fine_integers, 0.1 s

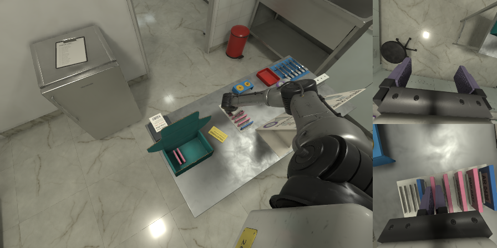R 282 -668 37, -22 -48 -85, -91 42 0, 7. L 321 452 507, 23 -14 -96, -31 -95 6, 94. Base. Head -54 62. Camera 198 -52 875, 28 -38 -88, -81 -59 0
28209,-66750,3742,14304,-22234,4034,702,32057,45197,50668,29787,-4635,3890,9400,0,0,0,-9398,10741

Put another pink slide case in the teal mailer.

28209,-66750,5141,14275,-22246,4037,0,32055,45201,50671,29790,-4633,3891,9400,-4,9,-1,-9381,10740
